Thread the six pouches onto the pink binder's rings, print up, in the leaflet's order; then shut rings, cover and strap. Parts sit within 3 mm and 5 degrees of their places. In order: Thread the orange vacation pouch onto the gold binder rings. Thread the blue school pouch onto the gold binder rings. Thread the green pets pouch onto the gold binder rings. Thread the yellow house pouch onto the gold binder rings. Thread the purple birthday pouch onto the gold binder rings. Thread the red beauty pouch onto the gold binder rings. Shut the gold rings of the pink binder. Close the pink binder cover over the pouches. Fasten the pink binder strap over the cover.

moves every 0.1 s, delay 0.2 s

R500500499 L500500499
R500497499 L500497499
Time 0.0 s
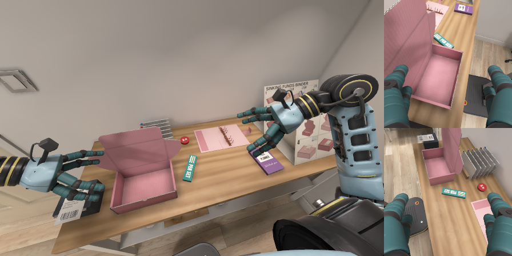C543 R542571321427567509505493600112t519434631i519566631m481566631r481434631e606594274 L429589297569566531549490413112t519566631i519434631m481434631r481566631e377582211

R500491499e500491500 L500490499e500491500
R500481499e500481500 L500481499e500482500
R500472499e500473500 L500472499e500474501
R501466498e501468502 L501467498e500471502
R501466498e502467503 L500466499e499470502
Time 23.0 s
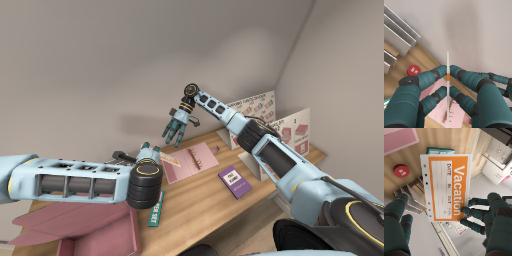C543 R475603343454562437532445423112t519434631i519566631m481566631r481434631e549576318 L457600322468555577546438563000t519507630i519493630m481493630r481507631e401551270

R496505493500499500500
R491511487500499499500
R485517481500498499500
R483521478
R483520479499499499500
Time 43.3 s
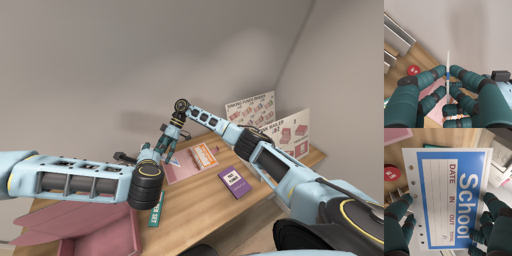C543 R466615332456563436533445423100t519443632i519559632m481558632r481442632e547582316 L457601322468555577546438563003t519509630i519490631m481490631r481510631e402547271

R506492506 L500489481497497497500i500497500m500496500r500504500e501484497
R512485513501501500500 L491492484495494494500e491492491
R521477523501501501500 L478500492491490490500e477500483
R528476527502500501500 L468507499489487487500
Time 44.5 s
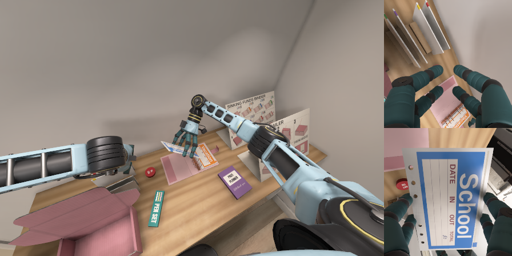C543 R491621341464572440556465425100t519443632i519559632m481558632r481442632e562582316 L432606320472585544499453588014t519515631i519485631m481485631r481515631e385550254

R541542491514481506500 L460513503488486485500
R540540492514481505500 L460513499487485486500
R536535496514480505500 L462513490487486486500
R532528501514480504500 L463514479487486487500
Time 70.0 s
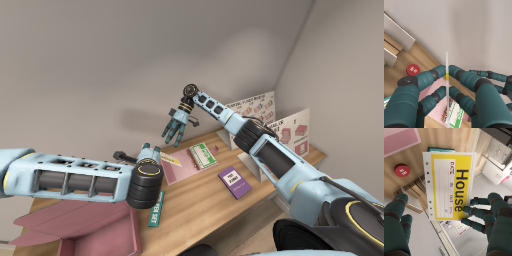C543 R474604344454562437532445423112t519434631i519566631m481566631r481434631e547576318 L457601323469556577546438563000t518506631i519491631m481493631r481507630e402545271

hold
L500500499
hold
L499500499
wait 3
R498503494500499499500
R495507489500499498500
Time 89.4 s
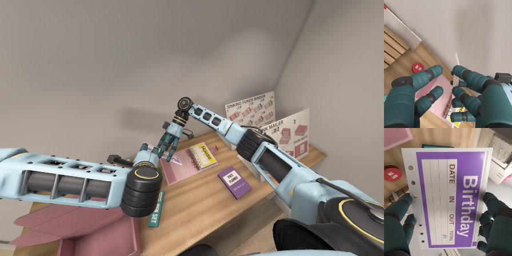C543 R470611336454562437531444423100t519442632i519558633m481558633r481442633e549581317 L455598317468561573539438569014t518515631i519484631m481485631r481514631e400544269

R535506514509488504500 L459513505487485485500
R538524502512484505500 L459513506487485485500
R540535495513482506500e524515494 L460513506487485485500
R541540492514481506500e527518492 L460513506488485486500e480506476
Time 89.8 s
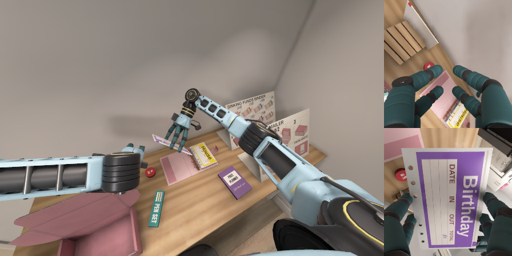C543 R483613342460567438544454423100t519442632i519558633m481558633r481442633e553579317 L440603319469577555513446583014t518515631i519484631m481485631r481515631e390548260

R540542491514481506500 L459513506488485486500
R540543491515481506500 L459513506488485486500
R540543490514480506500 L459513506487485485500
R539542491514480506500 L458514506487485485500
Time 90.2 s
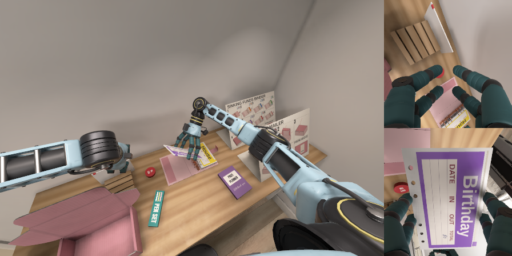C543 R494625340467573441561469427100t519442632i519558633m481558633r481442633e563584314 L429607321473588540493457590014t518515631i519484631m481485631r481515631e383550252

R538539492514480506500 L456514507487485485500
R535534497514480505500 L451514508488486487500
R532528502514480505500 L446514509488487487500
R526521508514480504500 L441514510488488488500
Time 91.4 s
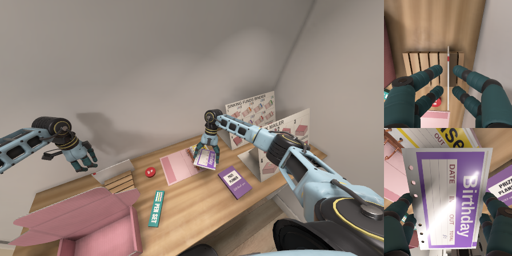C543 R519644352490593466598503481100t519442632i519558633m481558633r481442633e574584312 L386631328501600500452501588014t518515631i519484631m481485631r481515631e384562252

R510494529514480502500 L502510499
R511495528514479502500
R511495529515479502500
R511496528515479501500
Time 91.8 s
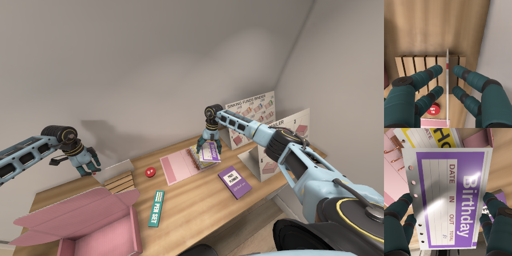C543 R523642362495598479600506505100t519442632i519558633m481558633r481442633e573581313 L386636328500600500452500588014t518515631i519484631m481485631r481515631e384564253

R510499527514480501500
R508510523512482500500
R505522518510484499500
R502529511507487498500
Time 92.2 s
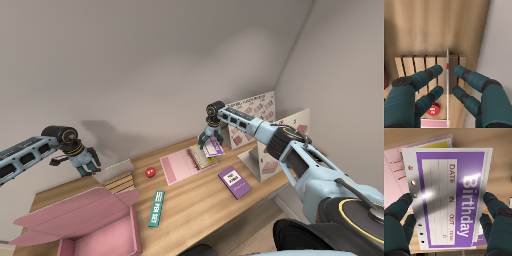C543 R526643373498600495595504531100t519442632i519558633m481558633r481442633e573579314 L386636328500600500452500588014t518515631i519484631m481485631r481515631e384564253

R500529507505491498500
R499520502503495499500
hold
R500503498
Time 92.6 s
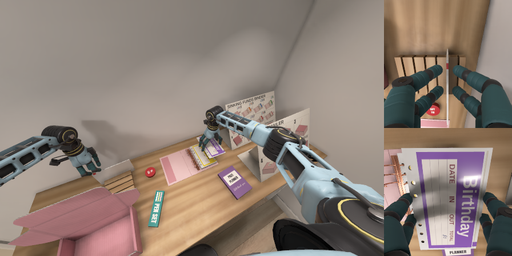C543 R526652376500600499591500541100t519442632i519558633m481558633r481442633e570582314 L386636328500600500452500588014t518515631i519484631m481485631r481515631e384564253

hold
hold
hold
hold
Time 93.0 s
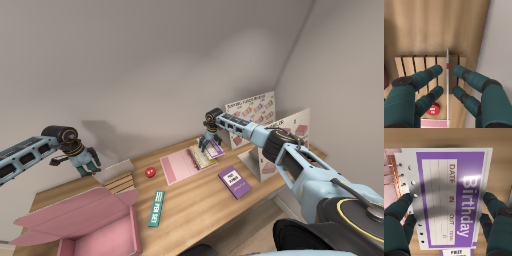C543 R526652376500600500591500541100t519442632i519558633m481558633r481442633e570582314 L386636328500600500452500588014t518515631i519484631m481485631r481515631e384564253

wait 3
R497502497 L501504498
R492505496 L501510498500499500500
R485511492500500499500 L501515498
R479514490 L500516498
R476517488 L500516498
R476517489 L500514498
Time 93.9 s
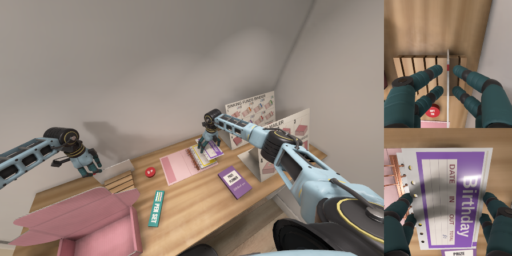C543 R523655374500600500591500541100t519442632i519558633m481558633r481442633e567583314 L386640328500600500452500587014t518515631i519484631m481485631r481515631e385566253

R483515491 L501510499500500500500
R491511494 L501507498
L501504498
R500503498 Lt500496500i500506500m500506500r500496500
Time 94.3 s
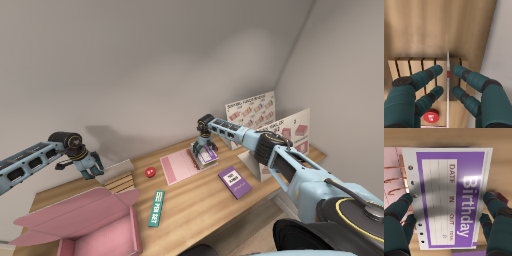C543 R516660371501600500591499541100t519442632i519558633m481558633r481442633e563586314 L386644328500600500451500587014t518515631i519484631m481485631r481515631e386567254

R501502499
R500503499 Lt500496500i500506500m500506500r500496500
R500506499 Lt500495500i500506500m500506500r500495500
R500508499 Li500506500m500505500
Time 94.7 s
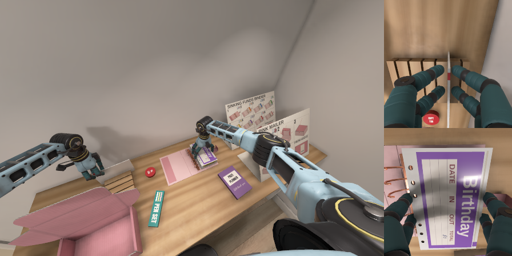C543 R516662371501600500591499541100t519442632i519558633m481558633r481442633e562586313 L386645328500600500451500587006t518511631i519489631m481490631r481512631e385568254

R501510499 Lm500501499r500495500
R501509499 Lt500497498i500506497m500506497r500495498
R501506499 Lt500492496i500513493m500514493r500488494
Lt500488494i500519489m500521489r500483490
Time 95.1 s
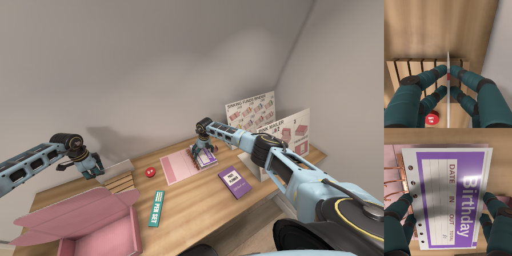C543 R516665371500600500591500541100t519442632i519558633m481558633r481442633e561587313 L386645328500600500451500587001t518509631i519492632m481492632r481509632e385568254

Lt500488494r500482490
hold
hold
R501500499500499499500t500506501i500490502m500490502r500509502 L500494500
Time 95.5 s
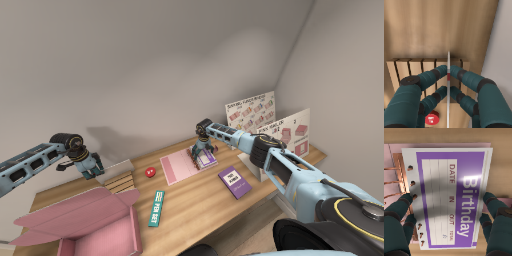C543 R516666371501600500591499541100t519442632i519558633m481558633r481442633e561588313 L386645328500600500451500587000t518508630i519494631m481494631r481508631e386568254

Rt500501500i500501500m500501500r500501500 L500487500
Rt500498500i500502500m500502500r500498500 L500474500e498486502
R501500499500500500500t500496501i500504500m500504500r500496500 L501462500
R502499499t500490497i500509497m500509497r500490497 L501448500
R502499499t500490496i500509496m500509496r500491496 L501438499
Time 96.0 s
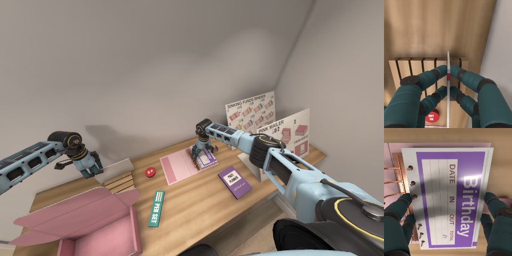C543 R516666371502600500591499542105t519440632i519561632m481561632r481440632e560588313 L386640328500600500451500587000t518508630i519494631m481494631r481508631e385564253

R502499499 L503434498500501500500
R502499499i500504498m500504498r500496498 L508437497501502501500
R502495499i500502499 L524454494504504503500
R502489499 L541473491507507506500
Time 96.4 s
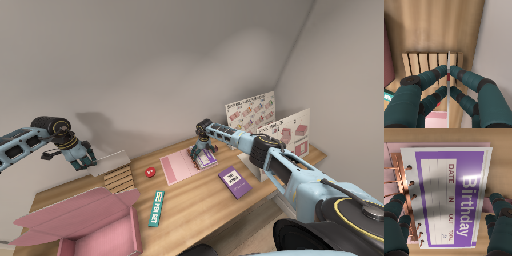C543 R516666371501600500591499542112t519430629i519569629m481569629r481431629e560588313 L386621328500600501452499588000t518508630i519494631m481494631r481508631e382556251

R501480499m500501500 L556490488510510509500
R504471500 L563498488512512511500
R513461503500502501500 L563500488513513511500
R523453506499503502500t500504503i500495503m500495503r500505503 L558499490513513512500
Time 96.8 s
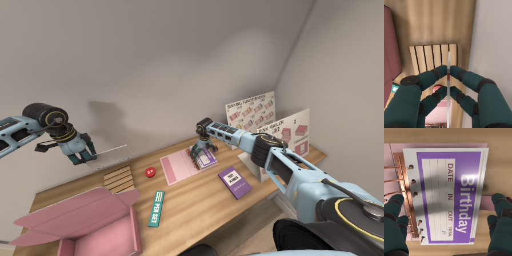C543 R517663371501600500591499542112t518429629i519571629m481571628r481429628e563586314 L399612326492599510459488591000t518508630i519494631m481494631r481508631e380553247

R528451505497507502500t500504502i500494503m500493503r500507503 L552496493513514512500
R525454500494511502500t500504502i500496502m500496502r500504502 L547493495512514513500e509493515
R515468490491515501500 L543491497512515513500
R504483481489518500500 L540490498512515514500
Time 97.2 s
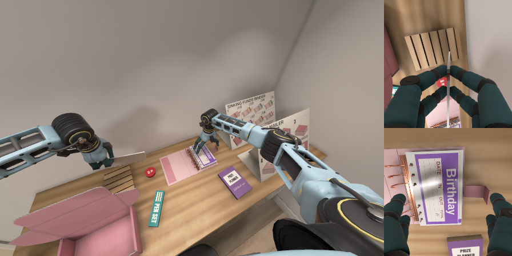C543 R523648373499600499593501538112t518433631i519567631m481567631r481433631e572580314 L417611323481594526477469592000t518508630i519494631m481494631r481508631e381552249

R495496474487519499500 L538491498512515514500
R492501471486520499500 L537490498513515514500
R490503470486520499500 L538490497513515514500
R490503470486520499500 L538490497513515514500
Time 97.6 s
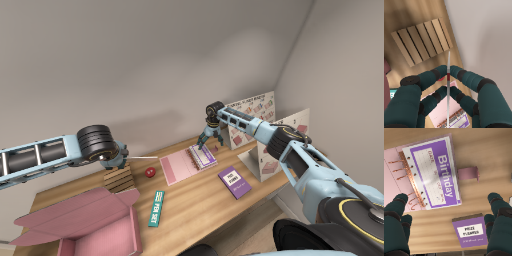C543 R524642367497599487598505518112t518434631i519566631m481566631r481434631e573580314 L430608323472586543499455589000t518508630i519494631m481494631r481508631e385550255

R490504469486520498500 L539490497513514514500e523492525
R490504469486520498500 L538491498513514514500
R490504470486520498500 L538490498513515514500
R490504470486520499500 L536491498512514514500
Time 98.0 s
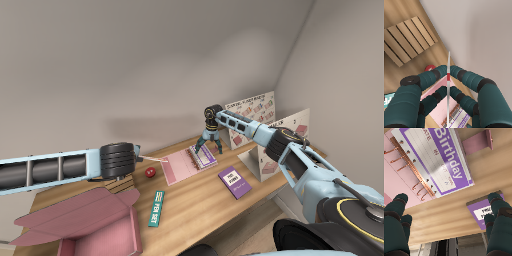C543 R521644357494596473600504494112t518434631i519566631m481566631r481434631e573582313 L443605323467573560521443580000t518508630i519494631m481494631r481508631e393547263

R490504469486520499500 L531492498510512512500
R490503469487520499500 L524494498508510509500
R489500472487520498500 L514496498505506505500
R487497475487520498500
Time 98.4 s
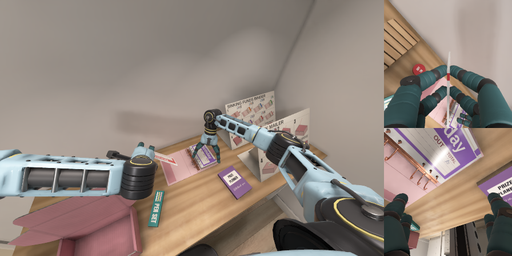C543 R517645347488591460596500471112t518434631i519566631m481566631r481434631e574585311 L454601323468559574542439567000t518508630i519494631m481494631r481508631e401546270

R482491479486520497500
R478486484486520497500
R473477491486520496500
R470471496486519496500 L500500499
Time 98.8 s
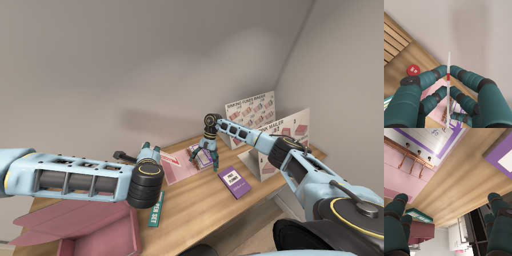C543 R512643339480585451586492450112t518434631i519566631m481566631r481434631e574587310 L457601323469556577546438563000t518508630i519494631m481494631r481508631e402545271

R466464501486519495500
R463461504486519494500
R462458506486519494500
R461458506486518494500
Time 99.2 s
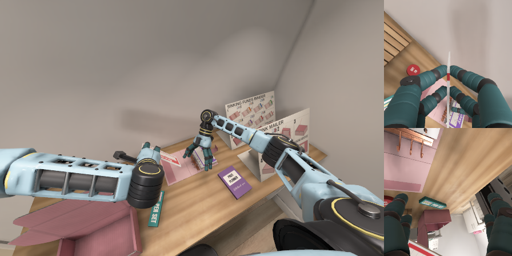C543 R502634338472578443572478434112t518434631i519566631m481566631r481434631e567586313 L457601323469556577546438564000t518508630i519494631m481494631r481508631e402545271

R462457506486518494500
R462457506486519494500
R462457506486519494500
R462459506487519494500
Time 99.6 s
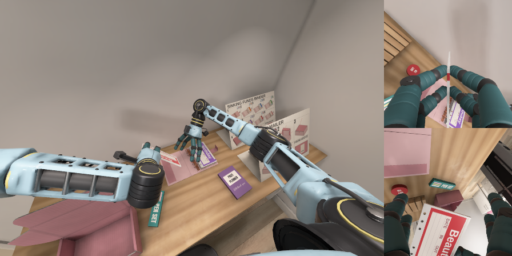C543 R488618341464569438553460425112t518434631i519566631m481566631r481434631e557581316 L457601323469556577546438564000t518508630i519494631m481494631r481508631e403545271

R468464505489516495500
R475472503491512497500
R486483501495507498500
R493492499
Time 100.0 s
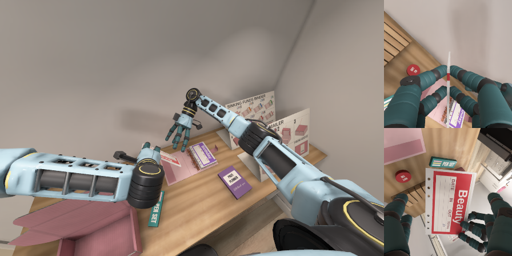C543 R477607343456563436536448423112t518434631i519566631m481566631r481434631e549576318 L457601323469556577546438564000t518508630i519494631m481494631r481508631e403545271

hold
hold
hold
R497505493
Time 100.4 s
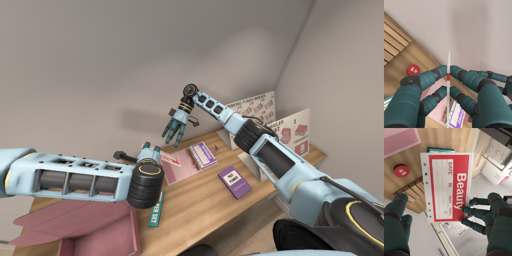C543 R474604344454562436532445423112t518434631i519566631m481566631r481434631e547575318 L457601323469556577546438563000t518508630i519494631m481494631r481508631e403545271

R493511486501501500500
R487518478502501500500
R485522474502501499500
R485521475e500519492
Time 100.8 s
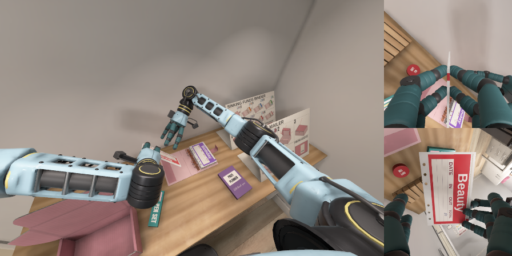C543 R472607341454563437532445422112t518434631i519566631m481566631r481434631e549578318 L457601323469556577546438564000t518508630i519494631m481494631r481508631e403545271

R487518480e497515493
R490513485 Lt500490495
R493510489
hold
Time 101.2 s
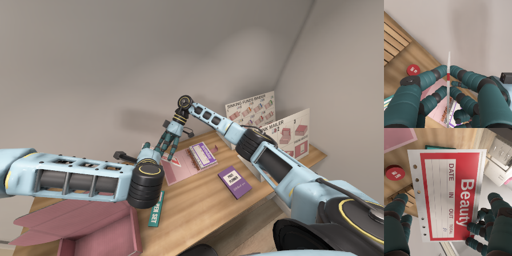C543 R468614334454564438531446422112t518434631i519566631m481566631r481434631e549584316 L457601323469556577546438563000t518508630i519494631m481494631r481508631e403546271

hold
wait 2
Rt500512500i500488500m500488500r500512500
Rt500503501i500495502m500495502r500504502
Rt500507502i500489503m500489503r500511503
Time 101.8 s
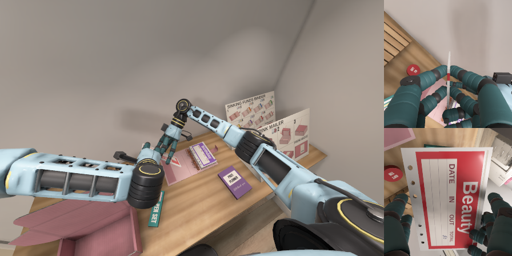C543 R467615333454564438531446422112t518434631i519566631m481566631r481434631e549584315 L457601323469556577546438563000t518508630i519494631m481494631r481508631e403546271

Rt500501500i500499500m500499500r500501500
Rt500507500i500491501m500491501r500510501
Rt500512501i500482502m500482502r500519502
Rt500514502i500477503m500477503r500523503
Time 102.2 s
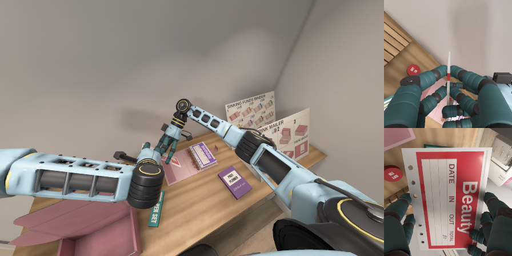C543 R467615333454563438531446422103t518440632i519560632m481560632r481440632e549584315 L457601323469556577546438563000t518508630i519494631m481494631r481508630e403546271

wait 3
L500499498500500501500t500495498i500509496m500510496r500491496
Lt500501500i500500501m500499500r500499500
Lt500502500i500498500m500498500r500502500
L501498497t500504500i500496500m500496500r500504500
L503494492t500505500i500493499m500493499r500505499
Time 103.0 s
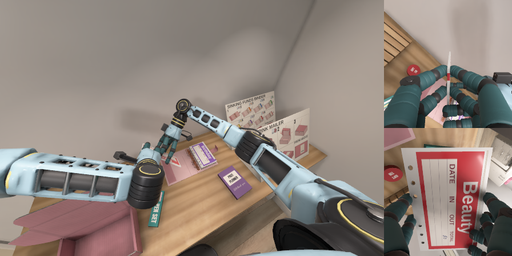C543 R467615333454563438531446422100t519442632i519558632m481558632r481442632e549584315 L457601323468555577546438564001t518510630i519492632m481492632r481509631e403545271

R501498500 L506490486t500505500i500493499r500505499e506488501
R506492506 L508486481t500502501i500495500r500503501e508481501
R511484513 L508486480i500498500m500498500r500501501e509482501
R520477523500499501500 L506490485e505488500
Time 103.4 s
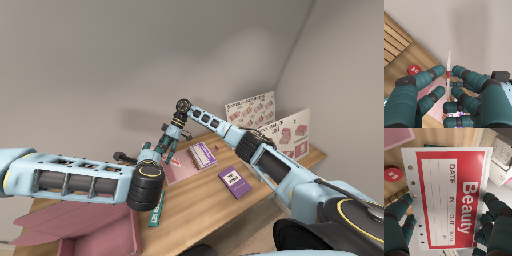C543 R467615333454563438531446422100t519442632i519558632m481558632r481442632e549584315 L458599320468555577546438563012t518515630i519486631m481486631r481514630e404542271

R527476527501497502500
R532490522505493503500
R535507512508488504500 L500499499
R538525501512484505500 Lt500501500
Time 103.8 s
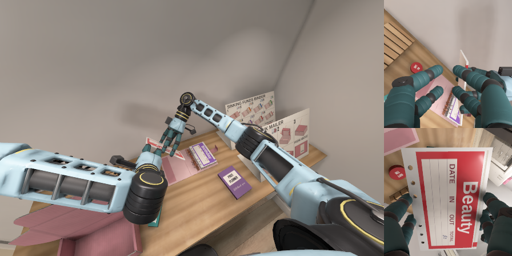C543 R475608341455563437534447422100t519442632i519558632m481558632r481442632e550579317 L460596316468555577546438563013t518514631i519485631m481485631r481515631e406539271

R540535495513482506500
R540540491514481506500
R540542491514481506500
R539543490514481506500
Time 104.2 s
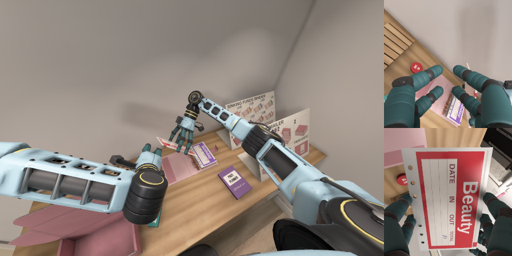C543 R486616342461569438549459423100t519442632i519558632m481558632r481442632e558582316 L460596316468555577546438563014t518515631i519485631m481485631r481515631e406539271

R539543491514480506500
R538541491514480506500
R537539493515480506500
R534534496515480505500
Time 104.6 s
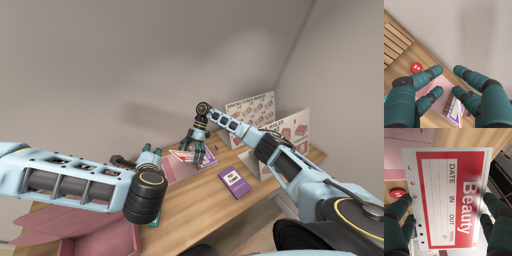C543 R499631339469576443568476431100t519442632i519558632m481558632r481442632e568586312 L460596316468555577547438564014t518515631i519485631m481485631r481515631e405539271

R531528501514480505500
R526520508514480504500
R521513514514480503500
R516506520514480502500
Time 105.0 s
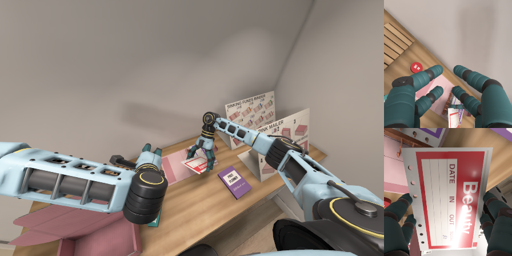C543 R510642339476583450584491446100t519442632i519558632m481558632r481442632e575588309 L460596316468555577547438564014t518515631i519485631m481485631r481515631e405539271

R513500525514480501500
R511496527514479501500
R510494529514479501500
R509494529514479501500
